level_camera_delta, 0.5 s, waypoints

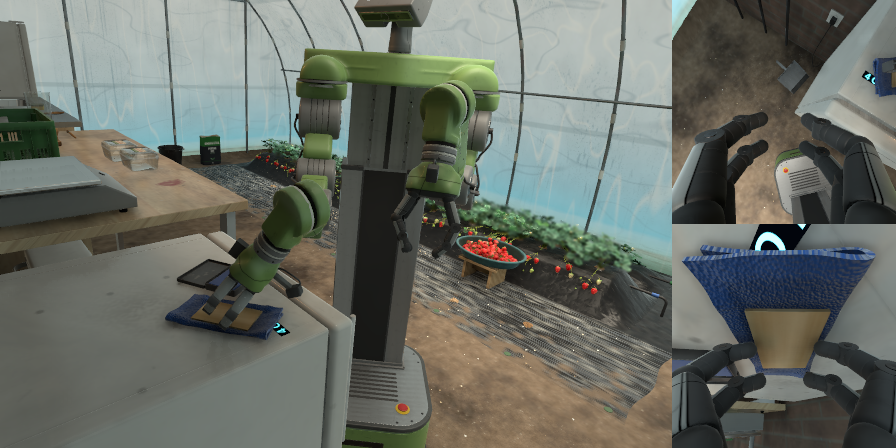R -177 431 678, -54 84 10, -20 -1 -98, 56, tips 19 -34 132, 18 38 133, -18 28 130, -18 -28 130. L 172 295 695, -11 94 -32, -94 0 33, 36, tips 18 26 147, 18 -26 146, -18 -26 147, -18 26 147. Camera 453, 2 35 94, 100 -6 0

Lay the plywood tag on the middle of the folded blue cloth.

R501494501500500500503t500498502i500503503m500503500r500497500 L500500500500500500501t500500500i500500500m500499500r500500500
